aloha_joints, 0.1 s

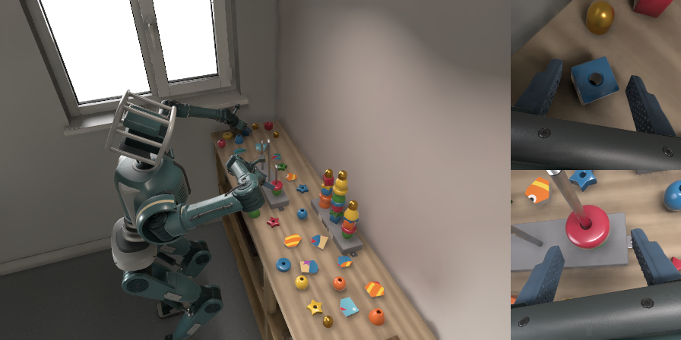R joints 112 18 -108 113 -120 71 97, 499 2 141, 69 9 -72, 13 -99 0, 69. L joints 104 73 -123 78 -118 39 55, 568 597 43, 60 34 -72, 49 -87 0, 66. Torso joints 293. Base. Camera 111 -1122 1166, 22 75 -63, 95 -30 -3
[1.823, 1.273, -2.154, 1.368, -2.062, 0.674, 0.957, 0.60, 1.961, 0.306, -1.890, 1.964, -2.103, 1.246, 1.695, 0.63, 0.293, 0.000, 0.000, 0.000]

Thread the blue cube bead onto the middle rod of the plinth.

[1.796, 1.255, -2.161, 1.343, -2.066, 0.644, 0.974, 0.60, 2.012, 0.423, -1.897, 2.074, -2.081, 1.245, 1.675, 0.63, 0.293, 0.000, 0.000, 0.000]
